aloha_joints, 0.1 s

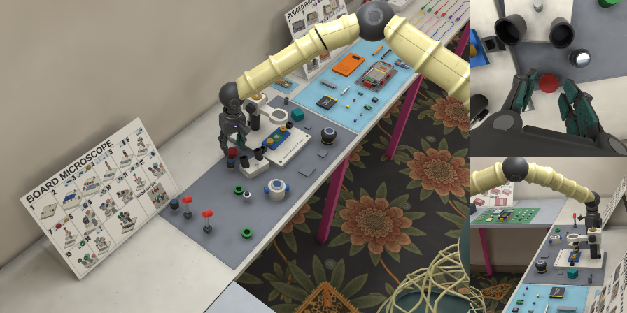R joints 113 28 32 73 -50 -57 -103, 910 -321 50, 0 0 -100, 82 57 0, 50. Torso joints 577. Camera 677 793 1204, 13 -67 -73, -98 -20 0
[1.980, 0.490, 0.567, 1.268, -0.881, -1.001, -1.804, 0.45, 0.577]

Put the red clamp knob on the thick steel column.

[1.964, 0.487, 0.563, 1.263, -0.882, -0.985, -1.804, 0.45, 0.577]
